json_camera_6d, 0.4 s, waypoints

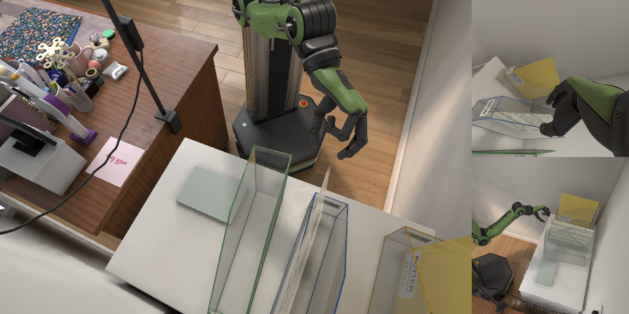R 179 -23 534, -21 88 42, 76 42 -50, 42, tips 15 18 125, 24 74 126, 6 75 125, -10 40 66. Camera 794, -8 -45 -89
{"arm": {"position": [0.179, -0.023, 0.534], "rotation": [0.619, -0.217, 0.755, 0.757, 0.420, -0.500], "gripper": 0.042, "thumb": [0.015, 0.018, 0.125], "index": [0.024, 0.074, 0.126], "middle": [0.006, 0.075, 0.125], "ring": [-0.010, 0.040, 0.066]}}

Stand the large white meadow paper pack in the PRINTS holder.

{"arm": {"position": [0.142, 0.054, 0.475], "rotation": [0.422, 0.072, 0.904, 0.850, 0.316, -0.422], "gripper": 0.039, "thumb": [0.015, 0.019, 0.125], "index": [0.024, 0.074, 0.126], "middle": [0.006, 0.075, 0.125], "ring": [-0.010, 0.040, 0.067]}}
